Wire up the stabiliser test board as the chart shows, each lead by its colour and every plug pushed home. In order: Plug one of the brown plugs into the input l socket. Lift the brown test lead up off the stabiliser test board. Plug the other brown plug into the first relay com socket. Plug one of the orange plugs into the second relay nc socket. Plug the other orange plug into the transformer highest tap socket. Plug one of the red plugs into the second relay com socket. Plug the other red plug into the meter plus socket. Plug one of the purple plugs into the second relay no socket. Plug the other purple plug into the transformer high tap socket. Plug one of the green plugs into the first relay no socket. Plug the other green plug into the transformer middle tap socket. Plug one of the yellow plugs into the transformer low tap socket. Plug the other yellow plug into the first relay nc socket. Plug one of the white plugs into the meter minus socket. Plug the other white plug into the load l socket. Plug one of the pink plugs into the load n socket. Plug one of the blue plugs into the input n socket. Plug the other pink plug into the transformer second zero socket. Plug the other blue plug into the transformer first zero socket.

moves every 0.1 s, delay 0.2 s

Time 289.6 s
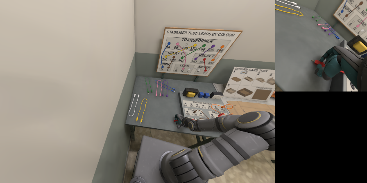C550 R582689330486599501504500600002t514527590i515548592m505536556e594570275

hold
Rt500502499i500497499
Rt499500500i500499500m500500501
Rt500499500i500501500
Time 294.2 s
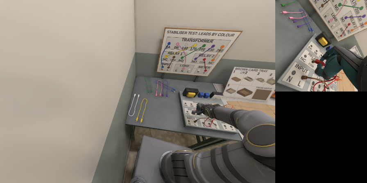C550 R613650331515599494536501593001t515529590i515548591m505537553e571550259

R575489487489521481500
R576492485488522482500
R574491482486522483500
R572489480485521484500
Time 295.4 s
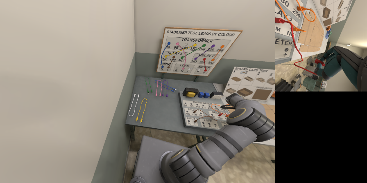C550 R683647312533564430590501543001t515529590i515548591m505537553e594576281

R499544501
R499534500t500510496i502489493
R499521500t500506499i502492496m500501499
Rt500504499i501494496
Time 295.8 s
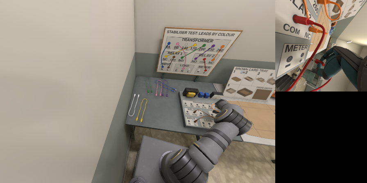C550 R684666312530558424593500537001t515529590i515548591m505537553e598593290

R500502500i499494496
hold
hold
hold
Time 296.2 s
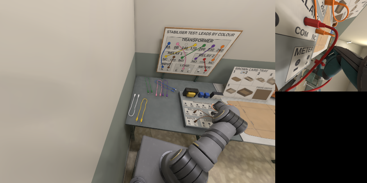C550 R684670312530558424593500537002t515528590i515548591m505538552e599597291

hold
R501503500
R501507500
R501508500
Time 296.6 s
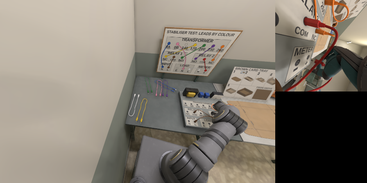C550 R684670312530558424593500537002t515528590i515548591m505538552e599597291

R501506500
R501504500
R501503500
hold
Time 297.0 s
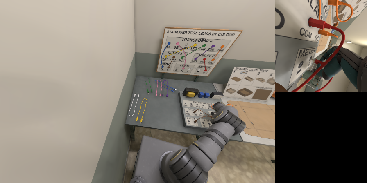C550 R684672312530558424593500537002t515528590i515548591m505538552e599599291

R499502501
R498503502
R497503504e501503499
R497502503
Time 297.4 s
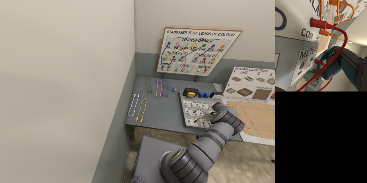C550 R684673312530558424593500537002t515528590i515548591m505538552e599600291

Rt501507498i502493496
Rt501508497i502492495
Rt501509496i502490494
Rt501510496i501489493
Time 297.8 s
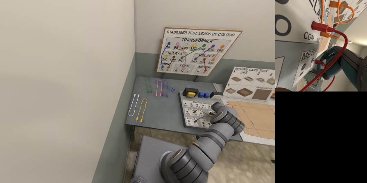C550 R683674313530558424593500537002t515528590i516548592m505538552e599601291

Rt501513494i502486491m500499501
R499501501t503519490i503481486
Rt503519489i501480485
R499503501t504520488i504479484
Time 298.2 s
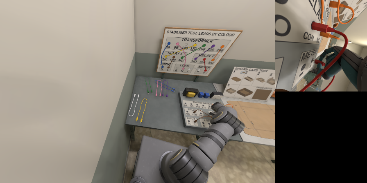C550 R683674313530558424593500537001t514529590i518548592m505538553e599601291

R500504500t504518489i504481485
R500506500t503515492i503483488m500501499
R500506501t503517490i504482486
R500508501t504519489i505480484
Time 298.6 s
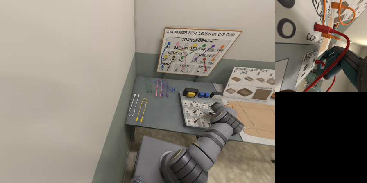C550 R683675313530558424593500537001t514529590i515548592m505537553e599601291

R499509500t505520488
hold
R500506500
hold
